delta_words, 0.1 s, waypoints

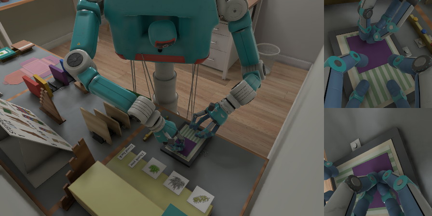R 46 653 493, 60 80 -7, -75 59 31, 0, tips 0 -6 124, 8 0 125, 0 6 124, -8 0 125. L 110 633 543, -74 62 -26, -67 -68 30, 39, tips 0 26 123, 26 0 123, 0 -26 123, -26 0 123. Camera 691, -2 68 73, 100 3 0

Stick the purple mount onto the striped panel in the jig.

R right 17 up 2 away 15 tipaway 0t500507497i490500495m500492496r510500496 L right 1 up 3 near 1 open 1t500500500i501500500m500499500r499500500
